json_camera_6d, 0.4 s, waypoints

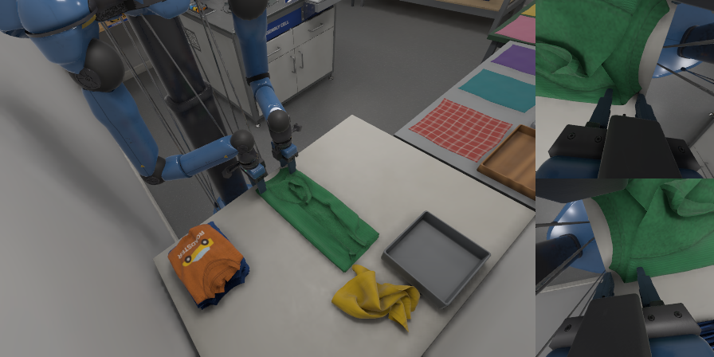R -35 27 975, 20 64 74, 60 52 -61, 43. L 80 -47 1020, 20 63 75, -60 -53 60, 42. Base. Camera 796, -16 -61 -78
{"right": {"position": [-0.035, 0.027, 0.975], "rotation": [0.778, -0.564, 0.278, 0.597, 0.524, -0.607], "gripper": 0.043}, "left": {"position": [0.080, -0.047, 1.020], "rotation": [-0.777, 0.567, -0.274, -0.598, -0.527, 0.604], "gripper": 0.042}, "base": [0.000, 0.000, 0.000]}

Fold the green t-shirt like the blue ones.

{"right": {"position": [-0.034, 0.029, 0.976], "rotation": [0.773, -0.565, 0.288, 0.606, 0.526, -0.597], "gripper": 0.037}, "left": {"position": [0.081, -0.045, 1.021], "rotation": [-0.778, 0.565, -0.276, -0.596, -0.522, 0.610], "gripper": 0.036}, "base": [0.000, 0.000, 0.001]}
